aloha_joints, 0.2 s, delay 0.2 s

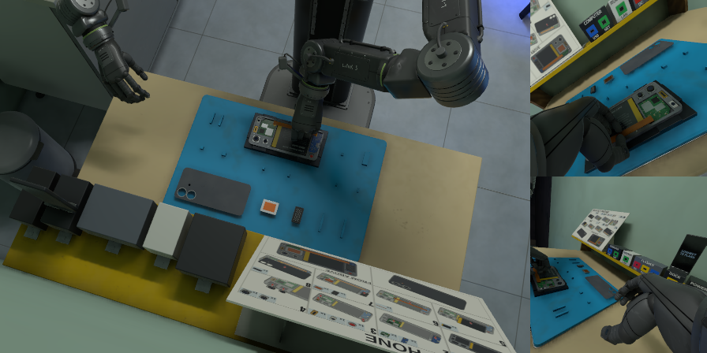R joints 113 97 -122 114 130 -40 -27, 429 -321 142, 1 50 -87, 87 42 25, 43, tips 13 11 105, 18 67 105, 3 67 105, -10 67 102, -23 69 92. L joints 102 15 -128 131 39 -76 141, 389 15 26, 1 -14 -99, -99 -12 1, 0, tips 14 -29 90, 16 -46 92, 5 -37 60, -9 -34 53, -18 -33 48. Torso joints 766. Base. Camera 855 113 1068, -30 -12 -95, -28 96 -3
[1.776, 0.257, -2.243, 2.281, 0.683, -1.318, 2.467, 0.00, 0.014, -0.029, 0.090, 0.016, -0.046, 0.092, 0.005, -0.037, 0.060, -0.009, -0.034, 0.053, -0.018, -0.033, 0.048, 1.975, 1.694, -2.132, 1.983, 2.262, -0.697, -0.473, 0.53, 0.013, 0.011, 0.105, 0.018, 0.067, 0.105, 0.003, 0.067, 0.105, -0.010, 0.067, 0.102, -0.023, 0.069, 0.092, 0.766, 0.000, 0.000, 0.000]

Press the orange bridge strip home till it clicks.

[1.776, 0.257, -2.243, 2.281, 0.683, -1.317, 2.467, 0.07, 0.014, -0.027, 0.090, 0.014, -0.051, 0.092, 0.005, -0.037, 0.061, -0.009, -0.034, 0.054, -0.018, -0.034, 0.049, 1.975, 1.694, -2.131, 1.983, 2.261, -0.697, -0.474, 0.53, 0.013, 0.012, 0.105, 0.018, 0.067, 0.105, 0.003, 0.067, 0.105, -0.010, 0.067, 0.102, -0.023, 0.069, 0.092, 0.766, 0.000, 0.000, 0.000]
